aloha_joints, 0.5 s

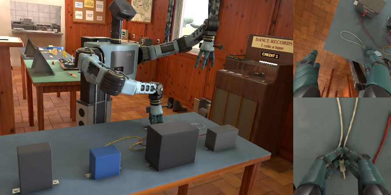R joints 79 19 -102 108 70 -72 128, 372 24 18, 8 12 -99, 82 -57 0, 0, tips 19 -4 131, 19 7 132, -19 11 131, -19 -14 131. L joints 113 49 -83 83 -77 116 -52, 486 279 359, 0 0 -100, 0 -100 0, 112, tips 19 66 131, 19 -66 131, -19 -66 131, -19 66 131. Torso joints 723. Base. Camera 1073 -1051 571, -56 77 -29, 79 61 9
[1.971, 0.854, -1.445, 1.452, -1.340, 2.019, -0.902, 1.00, 0.019, 0.066, 0.131, 0.019, -0.066, 0.131, -0.019, -0.066, 0.131, -0.019, 0.066, 0.131, 1.384, 0.335, -1.785, 1.886, 1.222, -1.252, 2.227, 0.00, 0.019, -0.004, 0.131, 0.019, 0.007, 0.132, -0.019, 0.011, 0.131, -0.019, -0.014, 0.131, 0.723, 0.000, 0.000, 0.000]

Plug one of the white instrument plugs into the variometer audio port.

[1.969, 0.858, -1.446, 1.459, -1.340, 2.016, -0.900, 1.00, 0.019, 0.066, 0.131, 0.019, -0.066, 0.131, -0.019, -0.066, 0.131, -0.019, 0.066, 0.131, 1.431, 0.344, -1.763, 1.918, 1.268, -1.278, 2.234, 0.00, 0.019, 0.003, 0.129, 0.019, -0.006, 0.126, -0.019, 0.000, 0.127, -0.019, -0.002, 0.128, 0.725, 0.000, 0.000, 0.000]
